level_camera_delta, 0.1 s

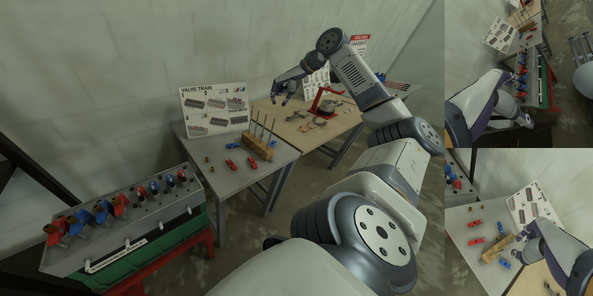R 228 244 576, 0 100 0, -84 0 54, 10, tips 15 28 124, 15 64 125, 6 44 74, -10 40 66, -21 39 60. L -449 230 9, 0 100 1, -50 0 -87, 96, tips 15 12 123, 21 -106 124, 4 -106 125, -13 -107 122, -28 -104 102. Base. Head -40 40. Camera 551, 0 64 76, 100 0 0

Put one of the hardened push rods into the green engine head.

R500523500500500500499t500500500i499501500m500500499r500500500l500500500 L500500500 B500500500
